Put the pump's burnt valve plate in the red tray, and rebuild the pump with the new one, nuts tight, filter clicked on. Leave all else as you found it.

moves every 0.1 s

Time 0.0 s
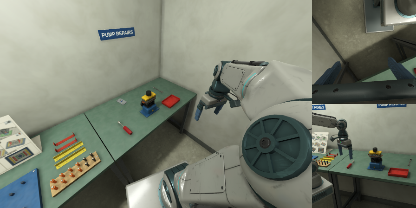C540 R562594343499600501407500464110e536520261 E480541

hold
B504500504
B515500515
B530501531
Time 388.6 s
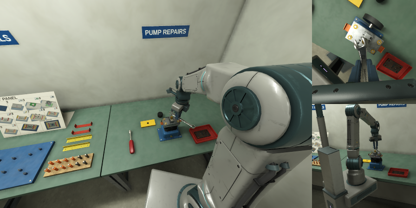C542 R529618355499600500564501577014e538520278 E511543

R463497505500486500500
R473500504500471500500
R479501503500457501500
R483501503500448501500
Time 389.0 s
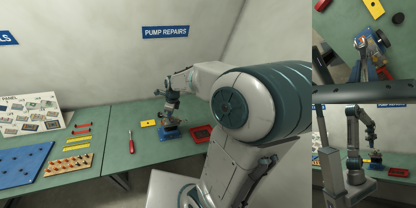C542 R518618357499600500524500597014e535520280 E511543

R485501502500447501500
R486501502500447500500
R486502502500446500500
R487502502500446500500
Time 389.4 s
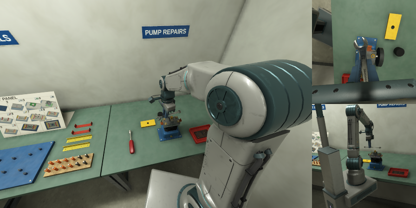C542 R512619357499600500451500587014e534521282 E511543

R488502501500446501500
R488503501500446501500
R487504502500446500500
R487504502501445500500
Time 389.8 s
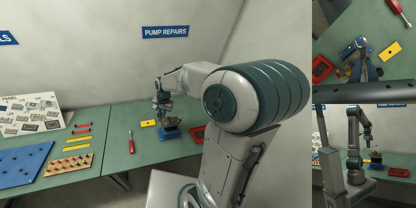C542 R506621358499600499405500530014e533522284 E511543

R488504502501445500500
R490505501500446501500
R489506501500446500500
R489508502500446500500
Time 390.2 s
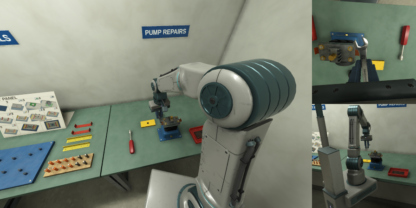C542 R502623358499600500410499456014e533522287 E511543

R490508501500446500500
R491510501500446501500
R492511501500446501500e497503508
R493513501501446500500
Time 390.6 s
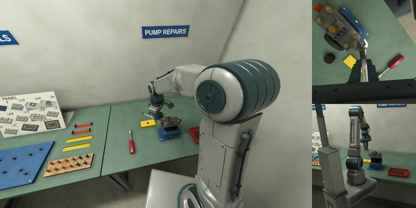C542 R498627359499600499465499406014e532524291 E511543

R493515500501447500500
R496517500500452500500
R498516500500460501500
R499511500500476501500
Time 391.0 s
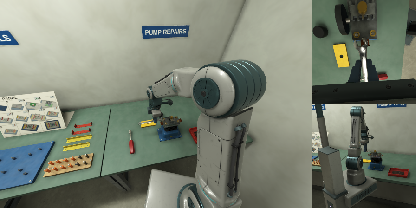C542 R497634359499600499526500403014e532525295 E511543

R500504500
hold
R500499500500500500500
hold
R501501500500499500500
R501503499
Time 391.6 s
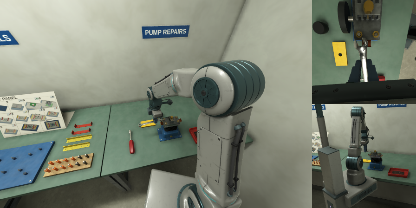C542 R497634359499600500530500405014e533526296 E511543

R501505498500498499500
R501505497500498499500
R502504498500498499500
R504502501
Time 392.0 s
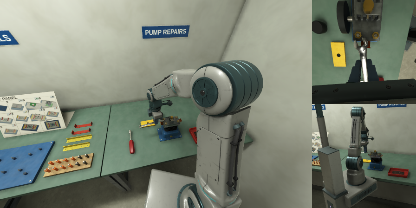C542 R497636358500600500532500405014e532526297 E511543

hold
R502500503
R500500503
R500500504501501500500
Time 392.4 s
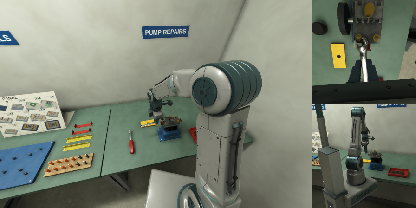C542 R498637359500600499532499405014e532526298 E511543

R501499505501503500500
R502499506501505501500
R504499506500504501500
R505500505
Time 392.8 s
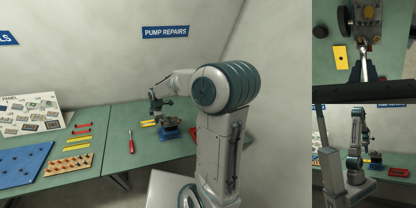C542 R499636361500600500526500403014e533527298 E511543

R504500503
R502499502501500500500
hold
hold
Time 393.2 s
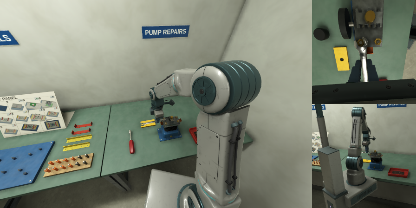C542 R500636362500600500525500403014e533527298 E511543

hold
R499500507500514500500
R498500513500528500500
R499500517500536500500
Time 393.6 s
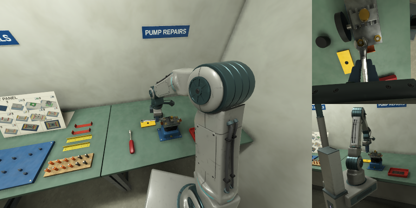C542 R500636364500600499501499400014e532527300 E511543

R501500517501537500500
R504500517501537500500
R506500516501537500500
R508500516501538499500
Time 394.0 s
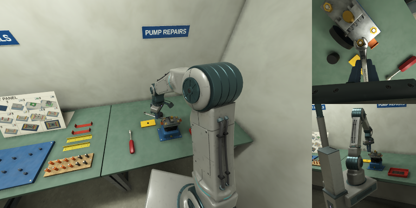C542 R501636371500600499453499412014e529529303 E511543

R510500515501539499500
R512500514501539499500
R514500512501539500500
R516500511501540499500
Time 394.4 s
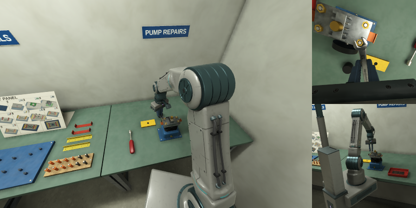C542 R505636375499600499416499445014e528531305 E511543

R517500509501541499500
R519500507501541499500
R520500505501541499500
R521500503500540499500
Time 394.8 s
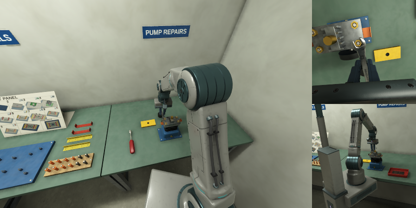C542 R510636378499600500400499493016e527531305 E511543

R522500501500537499500
R521500499500534498500
R521500497500532498500
R520500496500529498500
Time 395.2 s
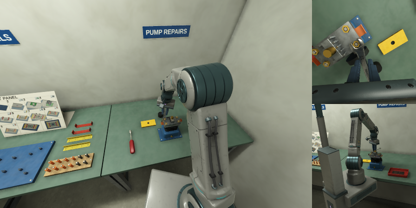C542 R514636377498600500405498532017e527531304 E511543

R520500495499525498500
R517500495499517497500
R515500496499510497500
R513500496
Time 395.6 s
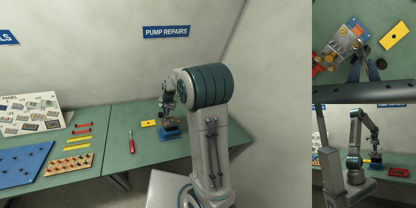C542 R516636377498600501411497545018e527530303 E511543

hold
hold
R509500498499495497500
R505500499499485497500e496502503
R501500500499480498500
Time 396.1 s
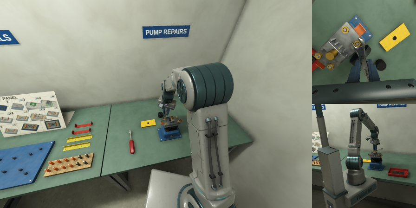C542 R515636377499600501406498535016e526530304 E511543

R498500501499482498500
R497500503499489499500
R499500505
R499499508
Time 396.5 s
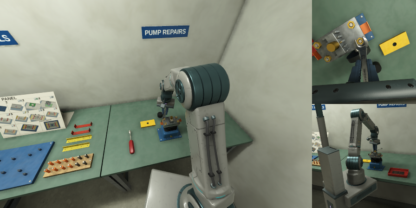C542 R513636379499600500402499519014e525531305 E511543

R498496509500498499500
R494490504500490499500
R488485498500480500500
R482487492500466500500
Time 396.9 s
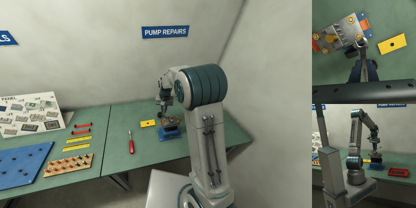C542 R511633380500600500400500506014e525532305 E511543

R477494490500455501500
R475499489500448500500
R476501489500449500500
R479506490500456500500
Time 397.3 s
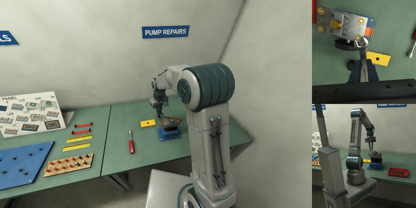C542 R502632376500600500418501442014e526530304 E511543

R484511493499466500500
R491509496499481500500
hold
hold
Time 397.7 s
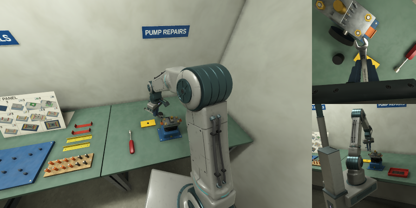C542 R497635374500600500440500420014e526531305 E511543

R500499500500500501500
hold
R500500500
hold
R500501499
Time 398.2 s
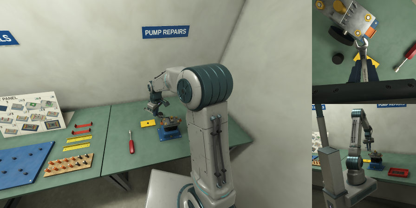C542 R497635374500600500440500420014e527531305 E511543

R501503499
R502505498
R503504497
R504502497
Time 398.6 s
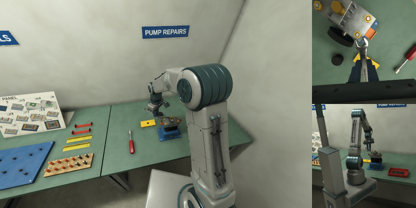C542 R498637373500600500440500420014e527531305 E511543

R505500498
R504500500
R504500500500501499500
R504500501500502499500
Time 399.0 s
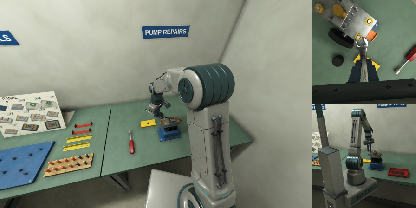C542 R499637373500600500440500420014e527531305 E511543

R504499501500503500500
R505499501500505500500
R507499499501505500500
R506500498501503500500
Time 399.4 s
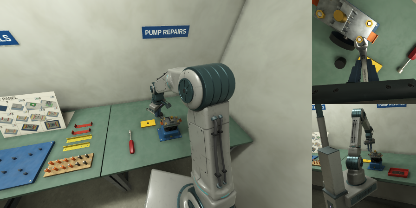C542 R501636373500600500435500424014e527531304 E511543

R505500498500501500500
hold
hold
hold
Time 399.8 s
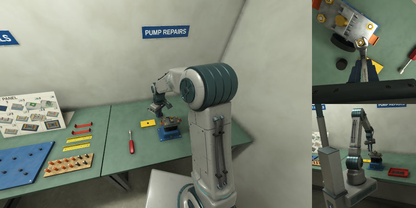C542 R502637373500600500435500424014e528530304 E511543

R502500501500505500500
R503500502500510500500
R504500503500513500500
R506499505500516500500
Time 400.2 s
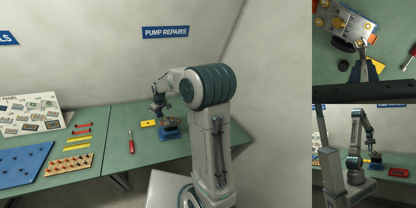C542 R503637374500600499427499431014e528530305 E511543

R507499506501518500500
R509500507501519499500
R511500509502520499500
R513499510502520499500
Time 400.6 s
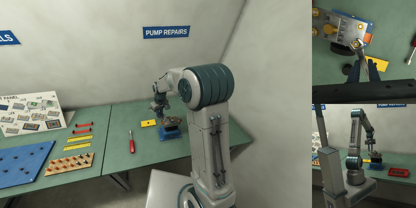C542 R504637374499600498415498447018e528531306 E511543

R514499511502520499500
R515499511502520498500
R516499511502520498500
R517499510502520498500
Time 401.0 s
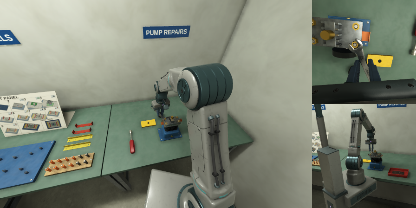C542 R505637376498600498407498464019e528531306 E511543

R518499510502521498500
R519499509503521497500
R520499509503521497500
R521499508502520497500
